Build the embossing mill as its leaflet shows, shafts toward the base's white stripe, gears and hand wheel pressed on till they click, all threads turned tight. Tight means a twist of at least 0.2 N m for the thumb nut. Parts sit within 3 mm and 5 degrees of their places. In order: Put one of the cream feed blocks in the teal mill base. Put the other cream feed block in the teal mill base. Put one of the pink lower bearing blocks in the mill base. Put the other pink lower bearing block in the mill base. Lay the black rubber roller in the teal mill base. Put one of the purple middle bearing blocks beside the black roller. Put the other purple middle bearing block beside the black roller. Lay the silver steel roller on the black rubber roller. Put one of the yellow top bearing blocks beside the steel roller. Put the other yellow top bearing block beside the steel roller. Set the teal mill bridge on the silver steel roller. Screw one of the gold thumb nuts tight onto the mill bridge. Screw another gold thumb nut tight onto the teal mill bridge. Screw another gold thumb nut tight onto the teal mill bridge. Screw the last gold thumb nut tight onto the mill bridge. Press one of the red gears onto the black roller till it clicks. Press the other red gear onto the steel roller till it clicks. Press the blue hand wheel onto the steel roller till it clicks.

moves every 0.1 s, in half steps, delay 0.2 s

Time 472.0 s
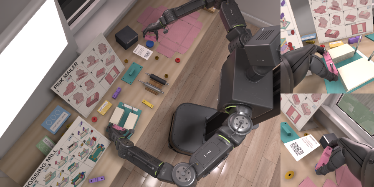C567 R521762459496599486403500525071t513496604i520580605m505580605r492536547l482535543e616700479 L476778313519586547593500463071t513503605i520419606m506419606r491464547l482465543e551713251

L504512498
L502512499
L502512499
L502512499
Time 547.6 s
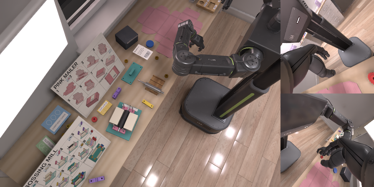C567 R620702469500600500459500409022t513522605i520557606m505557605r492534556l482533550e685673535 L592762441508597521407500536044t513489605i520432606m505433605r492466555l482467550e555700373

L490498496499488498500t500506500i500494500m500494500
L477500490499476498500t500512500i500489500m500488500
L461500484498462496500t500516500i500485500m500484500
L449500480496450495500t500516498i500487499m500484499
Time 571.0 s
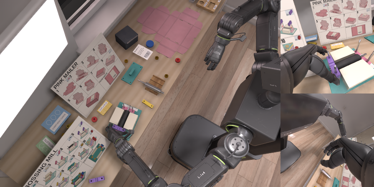C567 R589702374500600500459500409022t513522605i520557606m505557605r492534556l482533550e653673440 L475769309519587546593499464081t513511603i520410604m505411605r492466555l483468550e540709232

L448514357503462501500
L446526347503458501500
L445528343503456501500
L445526345501456502500
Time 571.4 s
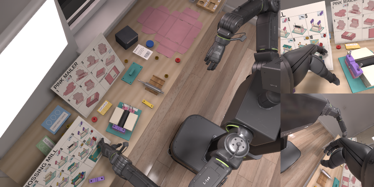C567 R589702374500600500459500409022t513522605i520557606m505557605r492534556l482533550e653673440 L467767288510586549598499482081t513511603i520411604m505411605r492466555l483468550e547708225

L446528347501456502500
L446526351501456502500
L455530374499464503500
L467534410499474503500e477508518
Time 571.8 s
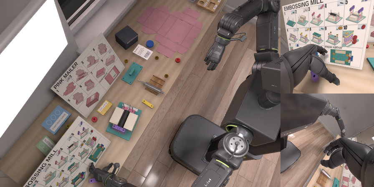C567 R589702374500600500459500409022t513522605i520557606m505557605r492534556l482533550e653673440 L457772261496585552600499508081t513511603i520411604m505411605r492466555l483468550e550709222

L483530448498484501500e483506518
L493516477
hold
hold
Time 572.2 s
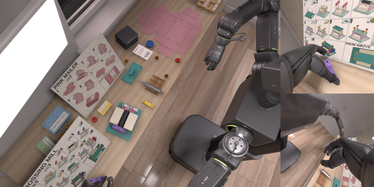C567 R588702374500600500459500409022t513522605i520557606m505557605r492534556l482533550e653673440 L451777246488585551597500523081t513511603i520411604m505411605r492466555l483468550e547710224

hold
hold
hold
hold
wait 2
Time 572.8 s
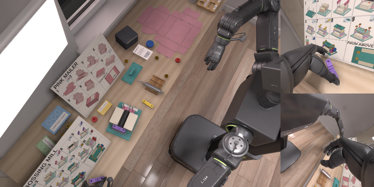C567 R588702374500600500459500409022t513522605i520557606m505557605r492534556l482533550e653673440 L450778245488586550597500524081t513511603i520411604m505411605r492466555l483468550e547711225

hold
L502500499
L501514502501500502500
L501530502
L501540502
L501540502
L501536502
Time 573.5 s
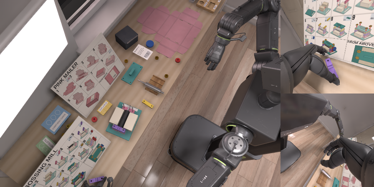C567 R589702374500600500459500409022t513522605i520557606m505557605r492534556l482533550e653673440 L450780245488585551597500524081t513511603i520411604m505411605r492466555l483468550e546712226

L503530501
L503518501
hold
L503500501
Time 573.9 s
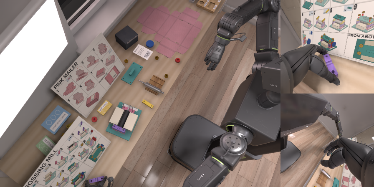C567 R588702374500600500459500409022t513522605i520557606m505557605r492534556l482533550e653673440 L450787246488585551597500523081t513511603i520411604m505411605r492466555l483468550e544716228

hold
hold
Lt499497501i500501501
Lt499491502i500510502m500505500
Lt500495501i500509501
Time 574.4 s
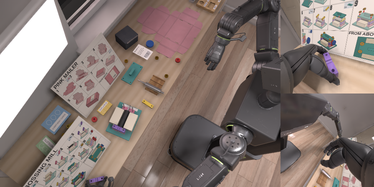C567 R588702374500600500459500409022t513522605i520557606m505557605r492534556l482533550e653673440 L450788246487585551597500524081t513511603i520411604m505411605r492466555l483468550e544716229

Lt500498500
Li500498500m500505500
hold
Lm500505500
Lt500494501i500503500m500501500
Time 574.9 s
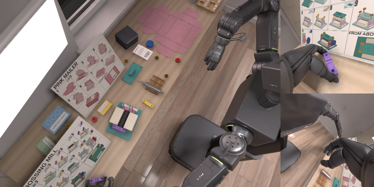C567 R588702374500600500459500409022t513522605i520557606m505557605r492534556l482533550e653673440 L450788246488585551597500524077t513506604i520417605m505416605r492466555l483468550e544716229

Lt500485502i500508501m500505500r500500498l500500498
Lt500477502i499511502m500509500
Lt501477501i499511501m500512499r500500497
Li499512501m500513499l501500498
Lr500500498
Lr500500498l501500498
Lr500500498l500500498
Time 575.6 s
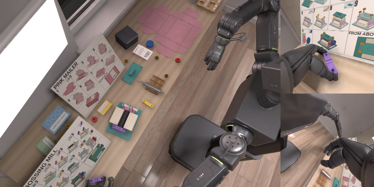C567 R588702374500600500459500409022t513522605i520557606m505557605r492534556l482533550e653673440 L450788246487585551597500524071t513502605i520418605m505419605r492466552l483467548e544716229

hold
Lt500478501r499500498l500500498
L503482501
L503456503
L509434527500506500500r500499498l500499499
L516424565500512500500
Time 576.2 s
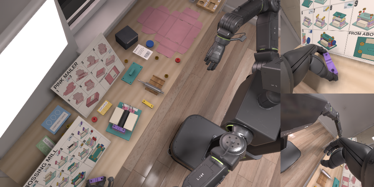C567 R588702374500600500459500409022t513522605i520557606m505557605r492534556l482533550e653673440 L450788246488585551597500524071t513502605i520419605m505419605r492466549l483467545e544716228

L522424606500518500500
L527426634500522500500
L529428646500524500500
L531430649500526500500
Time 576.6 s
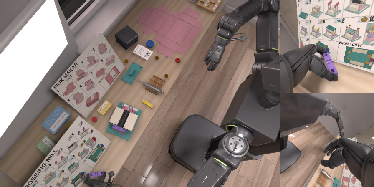C567 R589702374500600500459501409022t513522605i520557606m505557605r492534556l482533550e653673440 L452776255490585551598500518071t512503605i520419605m505419605r492466548l482466544e547710225

L532430651501526502500
L532432651503526501500
L530432652502526499500
L530432652502526499500
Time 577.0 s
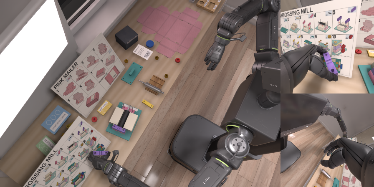C567 R588702374500600500459501409022t513522605i520557606m505557605r492534556l482533550e653673440 L457764281498586551600501503071t512503605i520419605m505419605r492466548l482466544e546707226

L533436651500526500500
L542440649500526500500
L561458644500526500500
L583482635500526500500
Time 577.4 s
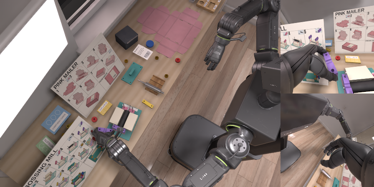C567 R588702374500600500459501409022t513522605i520557606m505557605r492534556l482533550e653673440 L462753308506585552599501488071t512503605i520419605m505419605r492466548l482466544e539705233

L600508619500526500500
L613528603502526499500
L598544577502522499500
L569556547502514499500
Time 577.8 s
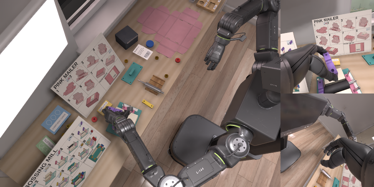C567 R589702374500600500459500409022t513522605i520557606m505557605r492534556l482533550e653673440 L475749332514586549596500472071t512502605i520419605m505419605r492466548l482466544e534704241

L535548522
L515528509t502478501m499512500r500499499l500499499
hold
L504502498
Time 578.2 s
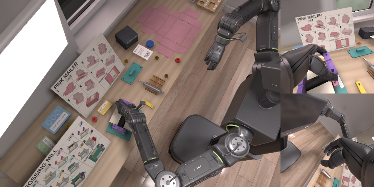C567 R589702374500600500459500409022t513522605i520557606m505557605r492534556l482533550e653673440 L489757343519586548593500463071t512503605i520419605m505419605r492466548l482466544e532707244

hold
hold
L502498499
hold
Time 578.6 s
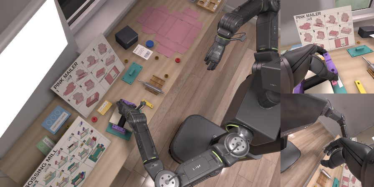C567 R589702374500600500459500409022t513522605i520557606m505557605r492534556l482533550e653673440 L489759343519585548593500463071t513503605i519419605m505419605r492465547l482465543e532708244

Lt500479501r500499500l500499500
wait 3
L500502500501502502500
L497506499e496494506
L496510500e498500505
L497512499e496498506
L500512500e498504505
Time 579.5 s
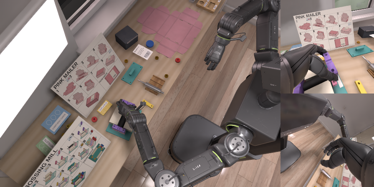C567 R589702374500600500459500409022t513522605i520557606m505557605r492534556l482533550e653673440 L489759343519585549593501462071t513503605i519419605m505419605r492464547l482464543e532707244

L502512499
L504512500t499479501m501512500
L504512498
L502512499
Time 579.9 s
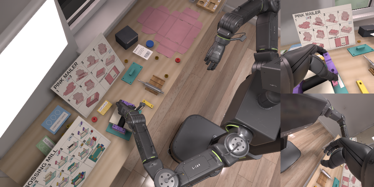C567 R589702374500600500459500409022t513522605i520557606m505557605r492534556l482533550e653673440 L488762343519585549593501462071t513503605i519419605m505419605r492464547l482464543e532708245

L502512499
L502512499
L502512499
L502512499
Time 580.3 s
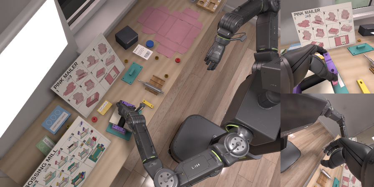C567 R589702374500600500459500409022t513522605i520557606m505557605r492534556l482533550e653673440 L488764343519585549592501462071t512503605i520419605m506419606r492464547l482464543e531709245

L502514499
L502514499
L502512499
L502512499
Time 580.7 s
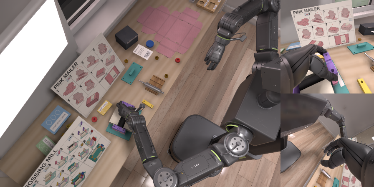C567 R589702374500600500459500409022t513522605i520557606m505557605r492534556l482533550e653673440 L488767343519585549593501462071t512503605i520419605m506419606r492464547l482464543e531710246

L502512499
L502512499
L502512499t501479500i500512501m499512499
L502512499
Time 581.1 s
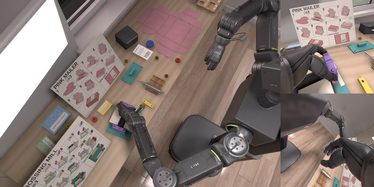C567 R589702374500600500459500409022t513522605i520557606m505557605r492534556l482533550e653673440 L488769343519585549593501462071t512503605i520419605m506419606r492464547l482464543e531711246

L502512499
L504512498
L504512498
L502512499
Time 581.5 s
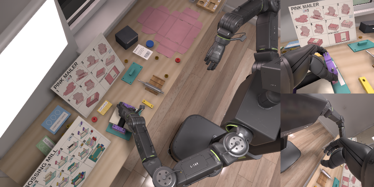C567 R589702374500600500459500409022t513522605i520557606m505557605r492534556l482533550e653673440 L488772343519585549593501462071t512503604i520419605m505419605r492464547l482464543e531712247

L502512499
L502512499
L502514499
L502514499
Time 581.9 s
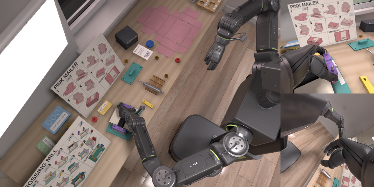C567 R589702374500600500459500409022t513522605i520557606m505557605r492534556l482533550e653673440 L488774343519585549593501462071t512503604i520419605m505419605r492464547l482464543e531713247

L502512499
L502510499
L502508499
hold
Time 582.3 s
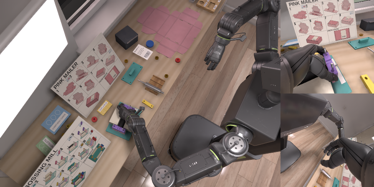C567 R589702374500600500459500409022t513522605i520557606m505557605r492534556l482533550e653673440 L488777343519585549593501462071t512503604i520419605m505419605r492464547l482464543e531715248

hold
Lt501483501i499509501m500509500
Lt500494501i500503501m500504500
Lt500501500i500499500m500499500
Li500499500m500499500
Lt500501500i500499500m500498500
Lt500502500i500498500m500498500
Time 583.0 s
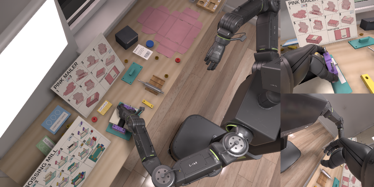C567 R589702374500600500459500409022t513522605i520557606m505557605r492534556l482533550e653673440 L488778343519585549592501462075t513505604i520418605m505418605r492464547l482464543e531715248

Lt500505499i500498500m500495500r500500501l500500501
Lt499506499i500495499m500495500r500501504l500501503
Lt500503500r500501503l501502504
Lr500502505l500501502
Lr500500503l500501504
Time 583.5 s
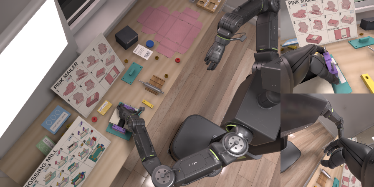C567 R589702374500600500459500409022t513522605i520557606m505557605r492534556l482533550e653673440 L488778343519585549593501462081t513511603i520413605m505412605r492465549l482465545e531715248

Lt500499500r500500503l500501503
Lr500500502
hold
Lr500500501l501500501
Lr500500501
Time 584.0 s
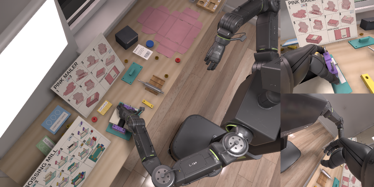C567 R589702374500600500459500409022t513522605i520557606m505557605r492534556l482533550e653673440 L488778343519585549593501462081t513510603i520411604m505412605r492466554l482467549e531715248

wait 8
L502480495
L500460489
L497440486e503466486
L496430484
L496434484
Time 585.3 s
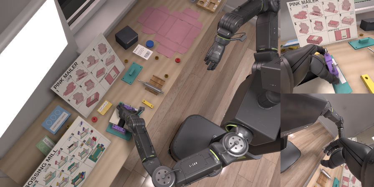C567 R589702374500600500459500409022t513522605i520557606m505557605r492534556l482533550e653673440 L488776342519585549593501462081t513510603i520411604m505412605r492466555l483467550e531714247

L497446488
L499468492500502500500
L501484497
hold
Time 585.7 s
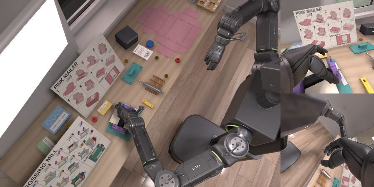C567 R589702374500600500459500409022t513522605i520557606m505557605r492534556l482533550e653673440 L487764340519585549593501462081t513510603i520411604m505412605r492466555l483467550e532708244

hold
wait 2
L513490501500510504500t500490501i500509501m500505500
L525480503497522508500t500484501i500514501m500511500
L536474509495534513500t500485501i500514500m500512500
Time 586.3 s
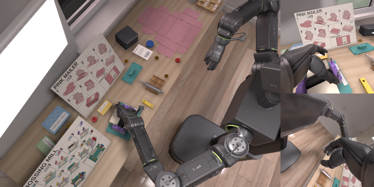C567 R589702374500600500459500409022t513522605i520557606m505557605r492534556l482533550e653673440 L487763339519585548592501461081t513510603i520411604m505412605r492466555l483467550e533708243

L544476517493544516500t500493500i500511500m500512500
L547488530494550517500t500494500i500505500m500507500
L548502543494554517500i500504500m500505500
L547512552492554518500t500496500i500501500m500501500e478498541
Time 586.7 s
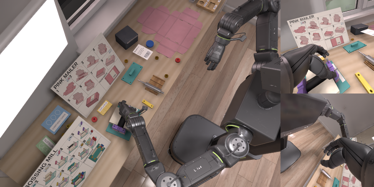C567 R589702374500600500459500409022t513522605i520557606m505557605r492534556l482533550e653673440 L492759340521588542584506446055t513494604i520428605m505425605r492466555l483467550e533706242

L547518556493554520500t500490500i499505500m500504500r500500499l500500499
L545522557493554520500t500498500i500501500m500501500r500501500l500500501
L546524559493554520500t500502500m500502500
L546522559492554518500i500498500l500500501
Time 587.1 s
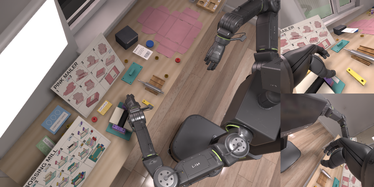C567 R589702374500600500459500409022t513522605i520557606m505557605r492534556l482533550e653673440 L500761348523592531560511421045t513488604i520432605m505430605r492466555l482467550e530706248

L546522559494554517500
L548522558494554517500
L545522557493554520500
L545522557493554520500e488516572
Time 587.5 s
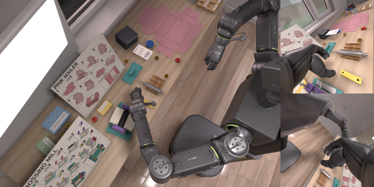C567 R589702374500600500459500409022t513522605i520557606m505557605r492534556l482533550e653673440 L508765359521596519530512405046t513490604i520432605m505431605r492467555l482467551e526710259

L547524556493554520500e489512580
L548522558495554519500
L548524558493554520500
L547522556493552520500
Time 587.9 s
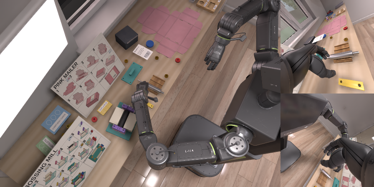C567 R589702374500600500459500409022t513522605i520557606m505557605r492534556l482533550e653673440 L515770369514599509495510401046t513490604i520431605m505431605r492467555l482467551e524713272

L543524552494548517500
L534528540495538513500
L524530527497526510500
L513524512498514505500
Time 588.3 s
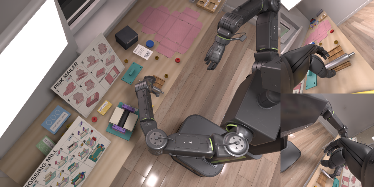C567 R589702374500600500459500409022t513522605i520557606m505557605r492534556l482533550e653673440 L523774379504600502463503407046t513490604i520431605m505431605r492467555l482467551e524716286

hold
L502502499
hold
hold
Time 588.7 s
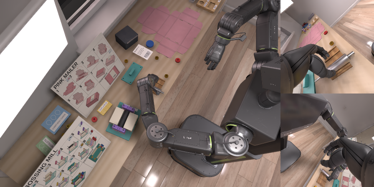C567 R589702374500600500459500409022t513522605i520557606m505557605r492534556l482533550e653673440 L526779382500600500452500412046t513490604i520431605m505431605r492467555l482467551e525718292

hold
hold
L501498497
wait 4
L500500496
hold
hold
hold
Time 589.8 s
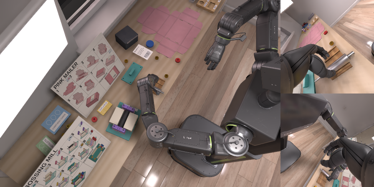C567 R589702374500600500459500409022t513522605i520557606m505557605r492534556l482533550e653673440 L526779382500600500452500412046t513490604i520431605m505431605r492467555l482467551e525718292

L500512496
L502526495503500501500
L502534495
L502534495
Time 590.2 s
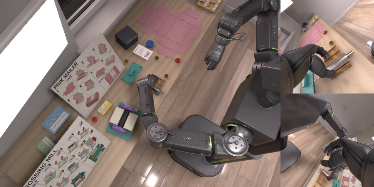C567 R589702374500600500459500409022t513522605i520557606m505557605r492534556l482533550e653673440 L526780382500600500452500412046t513490604i520431605m505431605r492467555l482467551e525719292

L501530497e504512509
L501526497
hold
hold
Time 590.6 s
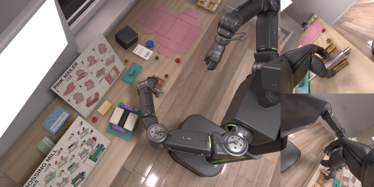C567 R589702374500600500459500409022t513522605i520557606m505557605r492534556l482533550e653673440 L526786382500600501452501412046t513490604i520431605m505431605r492467555l482467551e526722292

L502500499
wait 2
Lt500494500i500505500m500505500
hold
Li500505500m500505500
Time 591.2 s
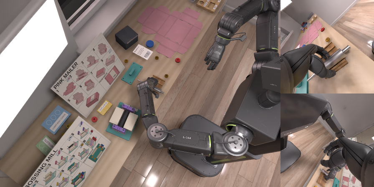C567 R589702374500600500459500409022t513522605i520557606m505557605r492534556l482533550e653673440 L526788382500600501452500412046t513490604i520432605m505432605r492467555l482467551e526723292

Lt500496500i500505500m500505500
Lt500496500i500505500m500505500
Lt500496500i500505500m500505500
Lt500496500i500501500m500500499
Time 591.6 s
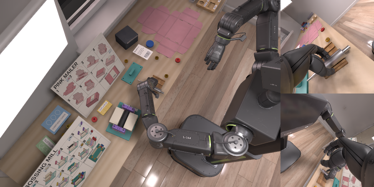C567 R589702374500600500459500409022t513522605i520557606m505557605r492534556l482533550e653673440 L526788382500600501452500412032t513483604i520438605m505438606r492467555l482467551e526723292

Lt500496500i500499500m500498500
Lt500495499i500503499m500504499l500500499
Lt501484495i499510497m500510497r500499498l500500498
Lt503473490i498516496m499515495r500500497
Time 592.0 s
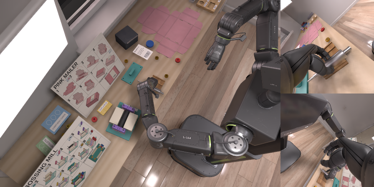C567 R589702374500600500459500409022t513522605i520557606m505557605r492534556l482533550e653673440 L526788382500600501452500412028t513480605i520440605m505439605r492467555l482467550e526723292

Lt503470488i498516496m499515494l501500498
Li498516495m499515494r500500498l501500498
Lt503470487m500515494r500500498
Lr500500498l500500498
Lr500500498l500500498
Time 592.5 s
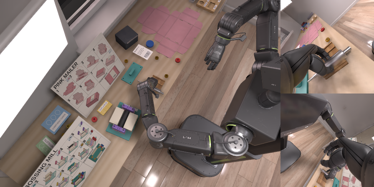C567 R589702374500600500459500409022t513522605i520557606m505557605r492534556l482533550e653673440 L526788382500600501452500412023t513478604i519443605m505443605r492466552l483467547e526723292

hold
Lr500500498l500500498
L501486497
L501462497
L503430490r499499499l500499499
L505398474500498500500
